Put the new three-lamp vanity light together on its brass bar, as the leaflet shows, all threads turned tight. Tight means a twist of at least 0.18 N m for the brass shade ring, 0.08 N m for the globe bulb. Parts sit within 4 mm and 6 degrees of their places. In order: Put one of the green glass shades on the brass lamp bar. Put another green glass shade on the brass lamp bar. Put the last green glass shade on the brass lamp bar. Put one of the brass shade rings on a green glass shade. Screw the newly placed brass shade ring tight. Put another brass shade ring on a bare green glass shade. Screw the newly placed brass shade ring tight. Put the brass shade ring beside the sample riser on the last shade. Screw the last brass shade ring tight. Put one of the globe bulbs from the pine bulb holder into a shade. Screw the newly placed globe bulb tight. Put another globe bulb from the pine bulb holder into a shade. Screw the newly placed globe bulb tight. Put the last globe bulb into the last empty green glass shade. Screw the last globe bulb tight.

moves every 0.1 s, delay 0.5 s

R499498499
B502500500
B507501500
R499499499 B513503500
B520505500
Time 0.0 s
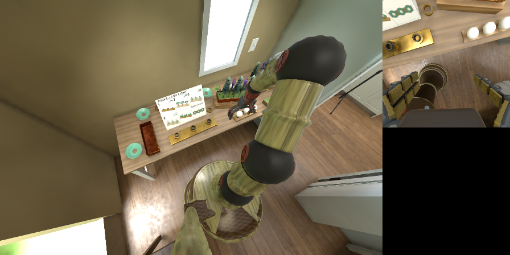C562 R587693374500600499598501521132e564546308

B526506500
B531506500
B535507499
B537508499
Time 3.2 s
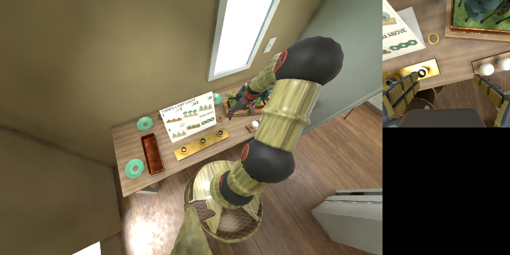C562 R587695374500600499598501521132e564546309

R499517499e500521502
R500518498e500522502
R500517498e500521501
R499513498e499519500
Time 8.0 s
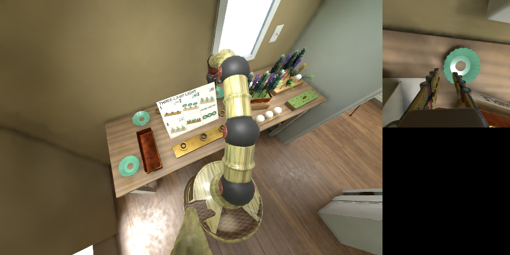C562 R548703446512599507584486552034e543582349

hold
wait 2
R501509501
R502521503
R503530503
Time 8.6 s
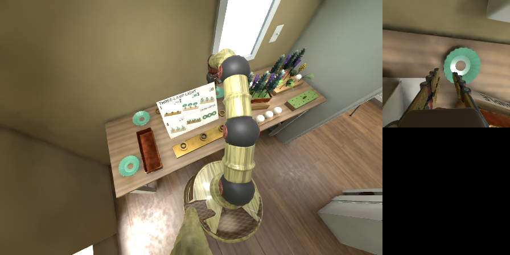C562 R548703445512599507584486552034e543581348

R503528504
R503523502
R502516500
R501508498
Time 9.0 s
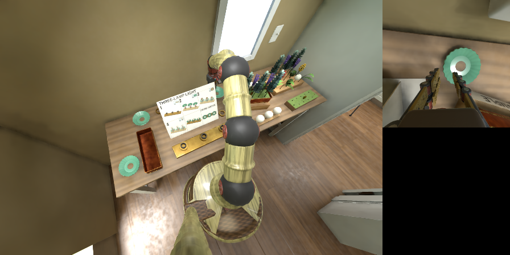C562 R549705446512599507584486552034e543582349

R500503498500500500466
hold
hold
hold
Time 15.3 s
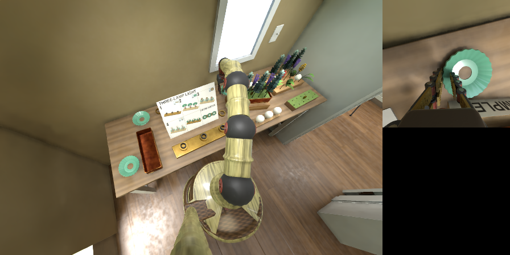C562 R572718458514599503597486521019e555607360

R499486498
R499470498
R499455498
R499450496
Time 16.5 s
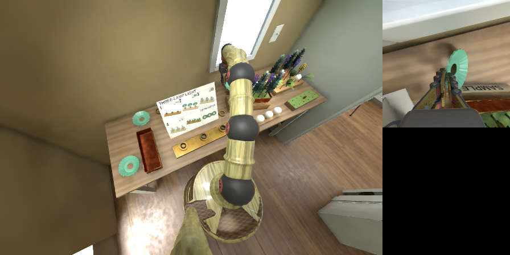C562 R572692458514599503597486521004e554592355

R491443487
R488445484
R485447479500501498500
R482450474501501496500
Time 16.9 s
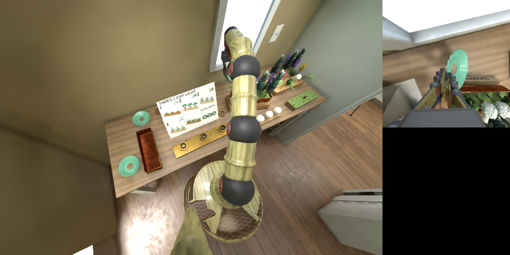C562 R571668457513599503597486521004e553582350

R478457468501500494500
R474464463501500492500
R471475458501500492500
R470484455501500492500
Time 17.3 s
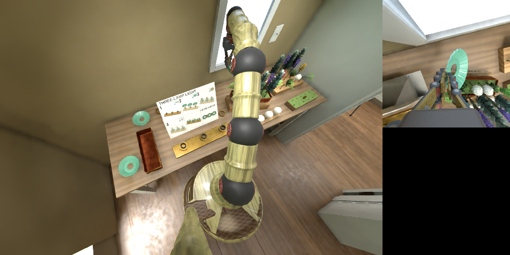C562 R568645452514599503597486521004e551571344

R472491452501500492500
R474494450501500492500
R478498448501500492500
R483501446501500492500
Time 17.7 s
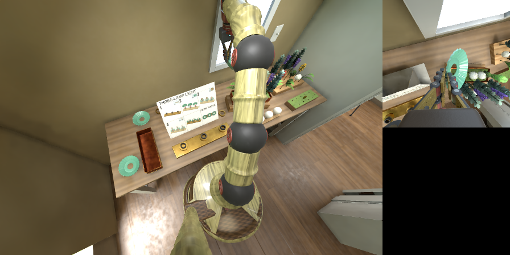C562 R559628440522598505595478520004e545556331

R488504445501501493500
R492507445501501493500
R497510446501501492500
R500513446501500492500
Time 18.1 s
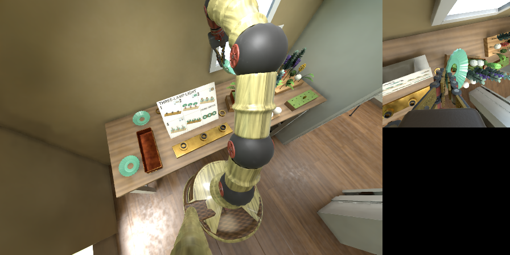C562 R548624421533594508592466519004e538542312

R503518447500500493500
R504522449500501493500e501494478
R505529454501501492500e499497487
R505535459501501492500e495501495
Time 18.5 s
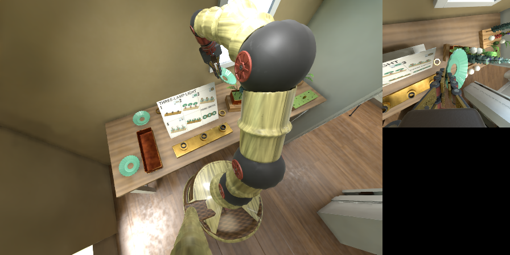C562 R542626399544589510587455518004e536534294

R504543465501500492500e491506505
R503546472501500492500e487509514
R503549477501500492500e482514523
R503551481501501493500e479518531
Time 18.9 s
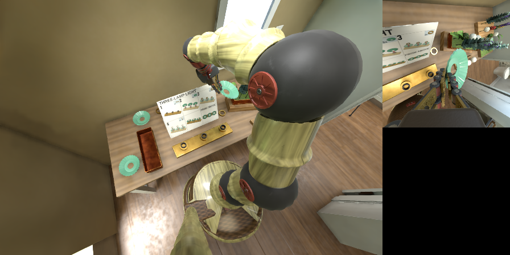C562 R542634377554583512581444517004e537531280

R503552486501501493500e474521536
R502551489502500493500e470524539
R502546493502500494500e473526537
R501540495501500496500e477525532
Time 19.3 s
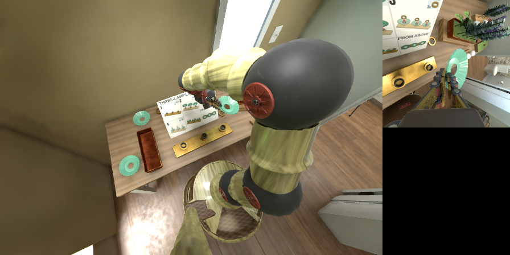C562 R543652363564575514574434516004e534533280

R502532497
R502524498
R501512498
R501503498
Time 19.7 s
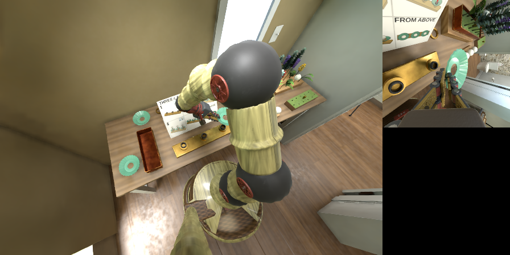C562 R544673356573567515566426514004e524541294

hold
hold
hold
hold
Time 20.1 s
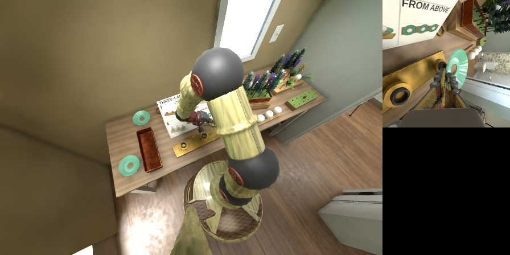C562 R544687355575564515563423513004e517549304

R502498500
R503498500
R502499500
hold
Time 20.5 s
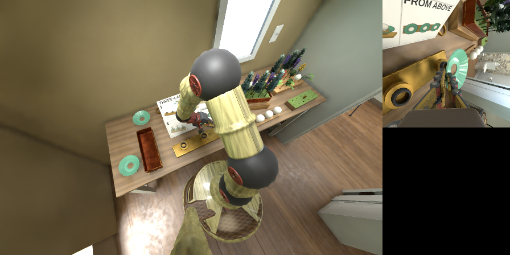C562 R544689355575564515563424513004e516550305

hold
hold
R503505500500500498500
R504513501499500497500
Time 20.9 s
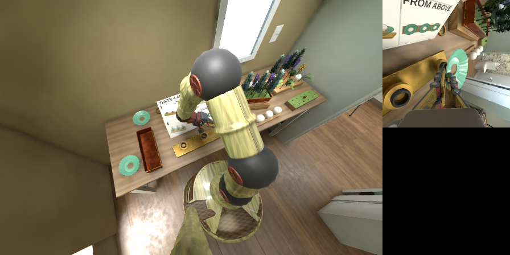C562 R545689355575565515563424513004e516550305

R504518501
R503517501499500498500
R503515499
R502513498
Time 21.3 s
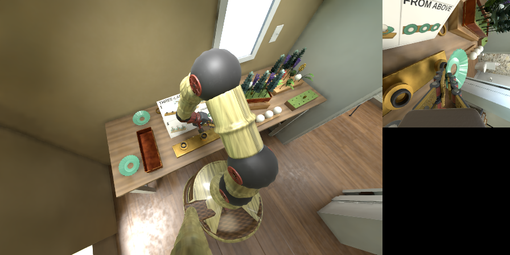C562 R545689355575564515563423513004e516550305

R501510499
R501508500
R501505500
R501503499
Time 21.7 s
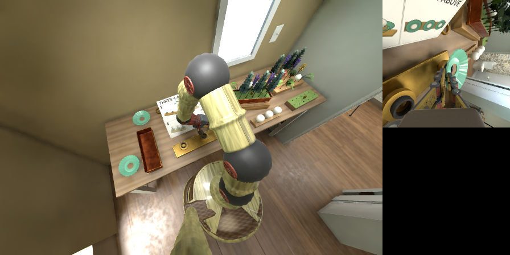C562 R546697356577562514560421514004e513556311

R501501499
hold
hold
R501499499500500500512
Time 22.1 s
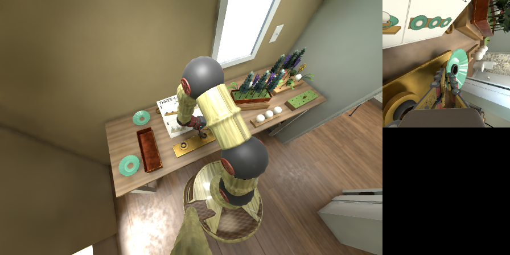C562 R546702356577562514560421514004e511560315

hold
hold
hold
hold
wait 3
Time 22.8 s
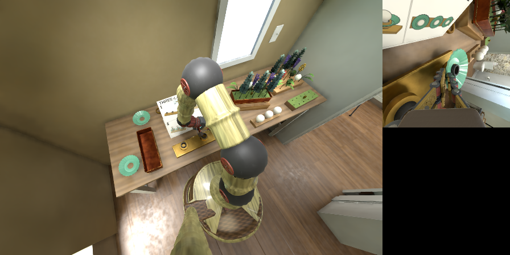C562 R546702356577562514560421515004e511561315

R500497499
R490489497
R478480494
R465476491500498501500
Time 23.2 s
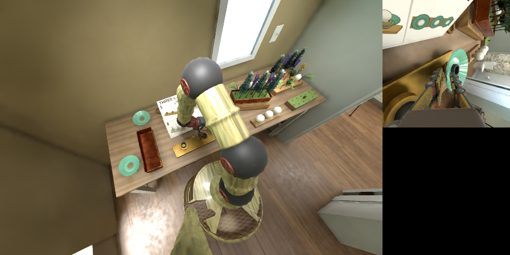C562 R546703356577562514560421514018e510561316

R456477488500496501500
R451481486500493500500
R449486486500490500497
R448489486500488501500
R448489486500488501500
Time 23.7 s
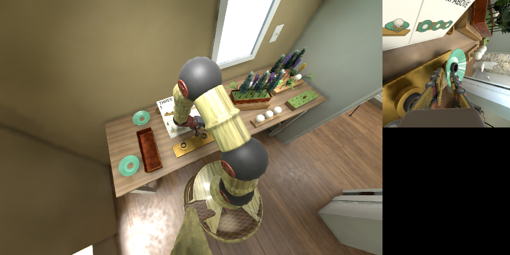C562 R539698354577562514560421515018e509559312

R448490486500489501500
R447492486499489501500
R447492488499488500500
R447491489500488501500
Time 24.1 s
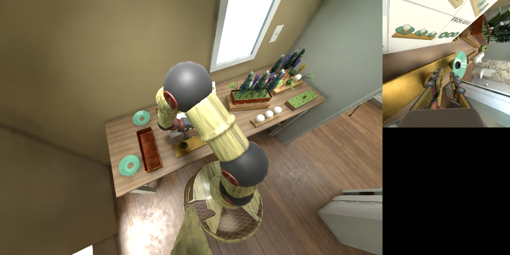C562 R519691349575562524558422522018e502554301

R446491492500488501500
R446491494500488501500
R445492498500488501500
R445491501500488501500
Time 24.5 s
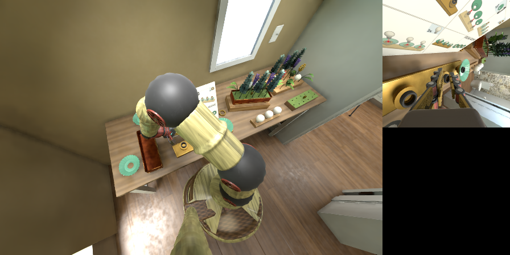C562 R496687344569563536554422531015e494553291

R446491503500488501500
R446491506500487501500
R447491508500487501500
R447491511500487501500
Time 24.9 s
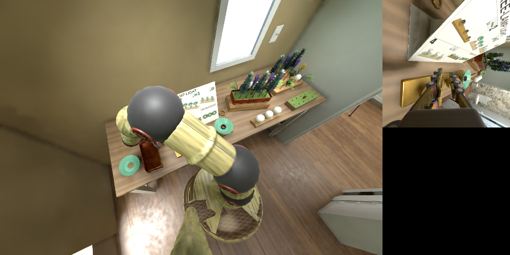C562 R473684342561563548548422540015e487554284

R448490514500488501500
R448491516500488501500
R448491518500487501500
R449494518501487501500
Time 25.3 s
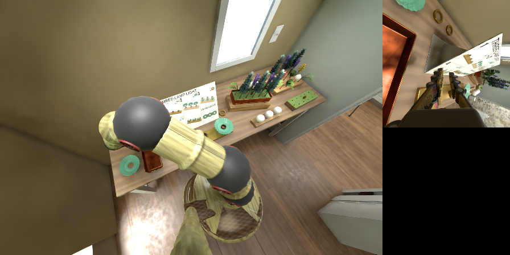C562 R450681344552563557541423548015e480557281

R450499519501487502500
R452507519500488501500
R457519520500489501500
R464532518500491501500
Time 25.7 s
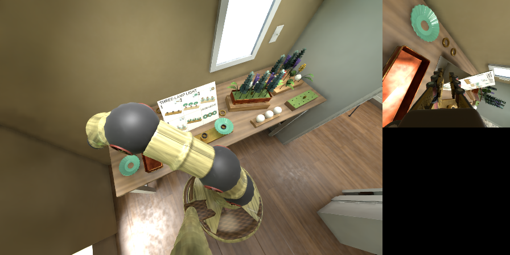C562 R427678350541564565532423555015e474562280

R475542515501494501500
R485546511
R495545508
R500540505
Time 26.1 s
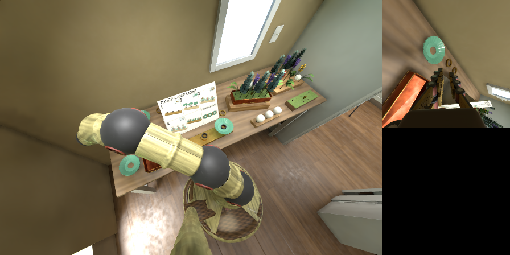C562 R406679358529564571523423560015e467569282

R503532503
R503524502
R502512501
R502503500
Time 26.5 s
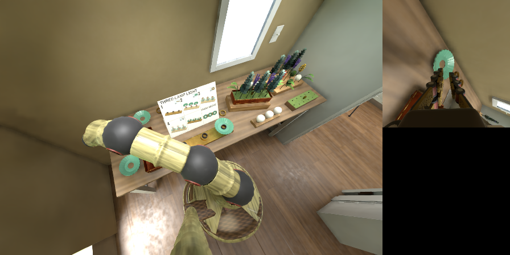C562 R396697364525564573519423561015e458584286

hold
hold
hold
hold
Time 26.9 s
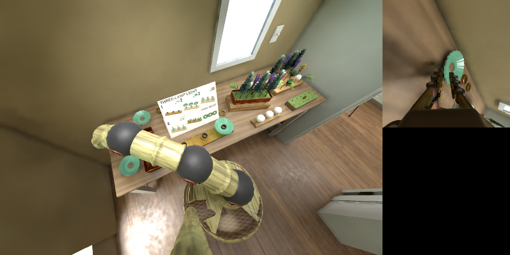C562 R397710365524564573520423561015e454594288

R504503505
R508507510
R509510513
R508509513
R506508510
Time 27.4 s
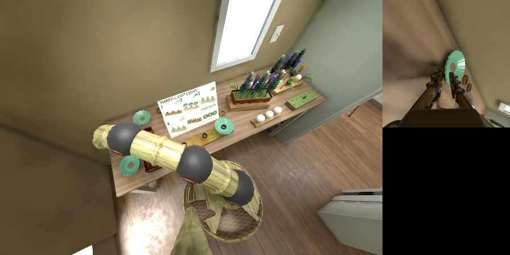C562 R397711365524564573520423561015e454595289

R505506507
R503502504
hold
hold
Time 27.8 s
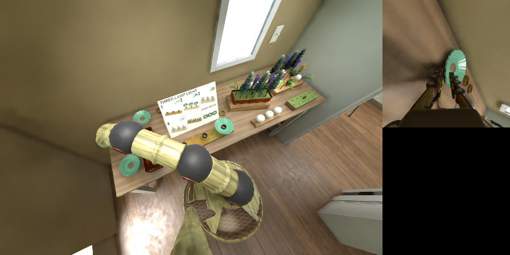C562 R399714369524564573520423561015e454597291

R501498499500500500485
hold
hold
hold
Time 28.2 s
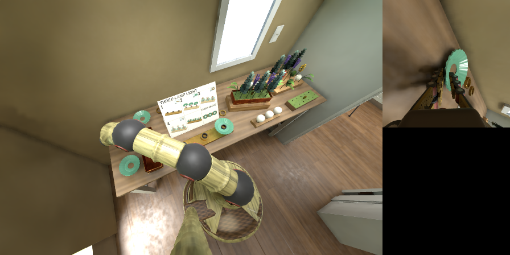C562 R400717373524564573520423561015e454599293

hold
hold
hold
hold
hold
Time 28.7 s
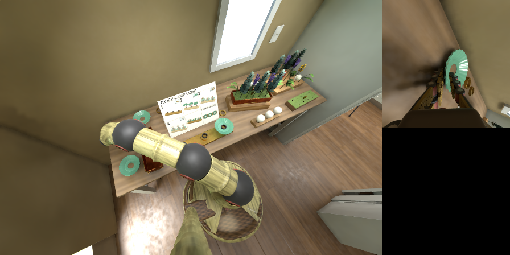C562 R400717373524564573520423561013e454599294

hold
hold
hold
hold
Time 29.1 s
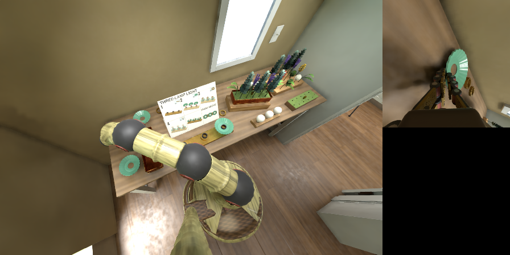C562 R400717373524564573520423561004e454599294

hold
R502497499
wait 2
R501497499
hold
R501495499
R502482499500502500500
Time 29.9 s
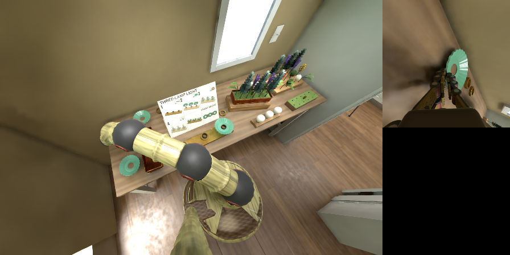C562 R400717373524564573520423561003e454599294

R502467497500505501500
R504453493500510501500
R507448488500514500500
R509448480501516499500
R513454471500517499500
R516463461500517499500
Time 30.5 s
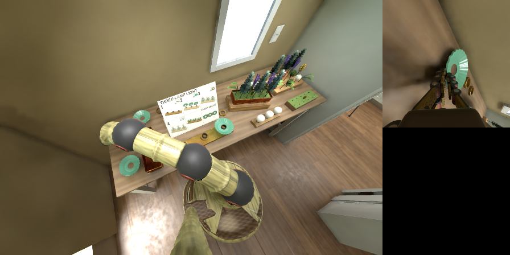C562 R401715372525564572520423561003e455597293

R520472454500517500500
R523483450501517499500
R524489448500517499500
R528494450500517499500
